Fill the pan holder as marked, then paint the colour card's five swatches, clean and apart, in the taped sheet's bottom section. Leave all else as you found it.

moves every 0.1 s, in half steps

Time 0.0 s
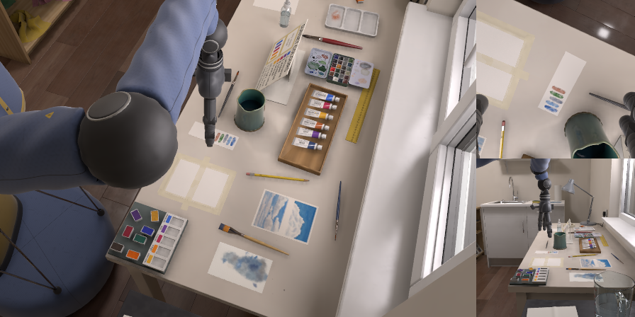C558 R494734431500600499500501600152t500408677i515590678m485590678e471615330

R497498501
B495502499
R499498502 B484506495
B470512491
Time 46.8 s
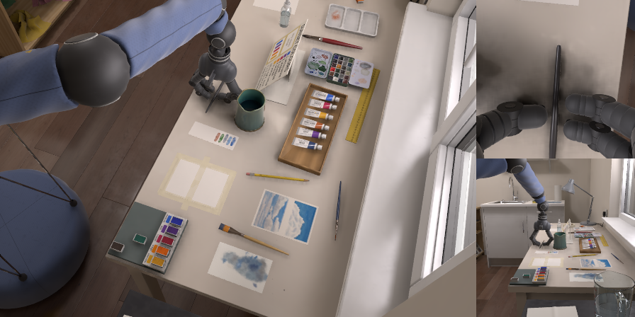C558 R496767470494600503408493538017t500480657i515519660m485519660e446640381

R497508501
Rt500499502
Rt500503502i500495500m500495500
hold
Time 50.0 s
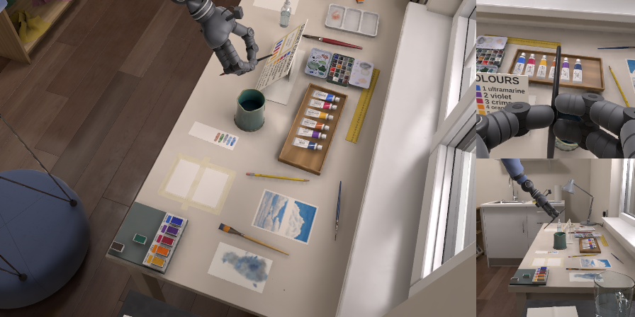C558 R522716457571569483476501403000t500487658i515509660m485509660e425595392

R528470478495434454500
R524478478499440460500t500511493m500491496
R520484481505450467500e507488397
R518488484507454470500t500512492i500491495m500490495e509498402
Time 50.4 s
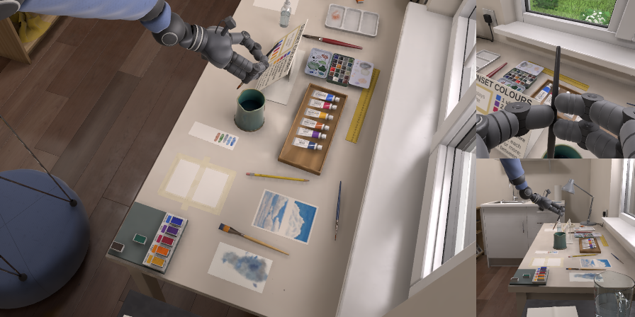C558 R528711454587547515516501401000t500487659i515508660m485509661e424588373

R518490486506460474500e516516395
R512490488506466478500t500513491m500490494e524534389
R508494493506478487500e521534417
R504496497505490494500t500514490i500490494m500489494
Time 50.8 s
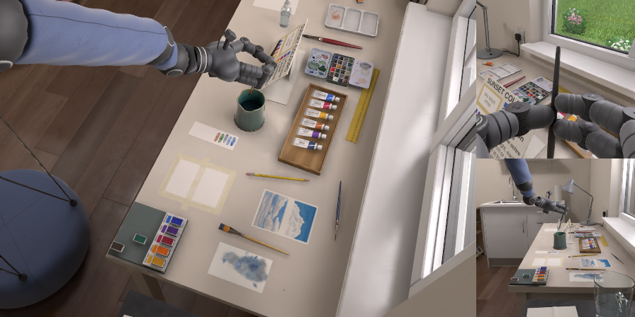C558 R531709451588535533535500407000t500487659i515508660m485509660e427592354

hold
Rt500515490i500489494
R497498501t500516489m500488493
R498498499
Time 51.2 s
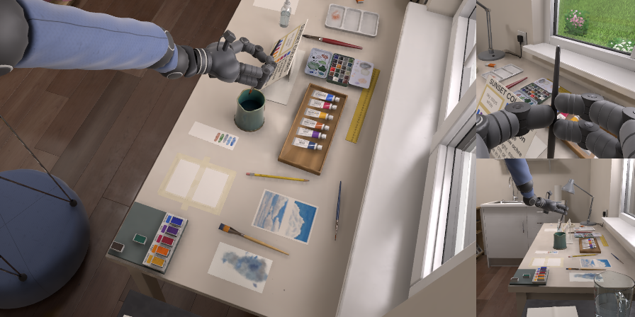C558 R530709452588534534536500407000t500487659i515508661m485509660e427592353

R498506499e510518489
R497528501t500517488i500488493m500487493e530552465
R496552500e548592441
R496572498e556624425
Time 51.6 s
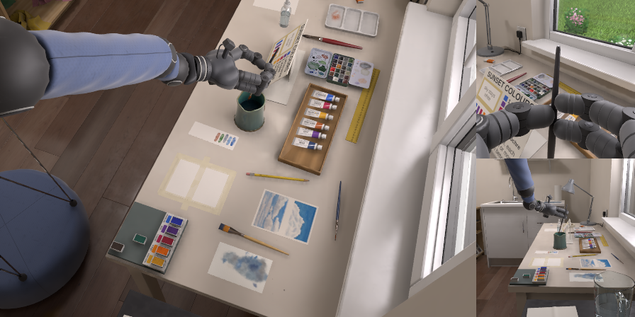C558 R530718451588534534536500407000t500487659i515508661m485509661e432602346

R492580498t500517487i500487492m500486492e551636425
R484570497e538616438
R479548501e525588457
R487520523e517564482
